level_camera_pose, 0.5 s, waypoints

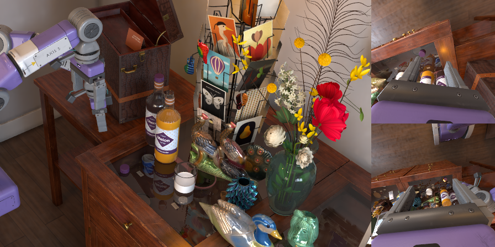R -203 964 1263, 0 100 0, -66 0 75, 94. L -200 1256 1499, 11 99 2, -19 0 98, 60. Camera 1450, 4 64 77, 100 -7 0
R449741566500600500434500575094 L450814625511599502481500598060

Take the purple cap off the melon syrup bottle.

L468842615514599501496500600060
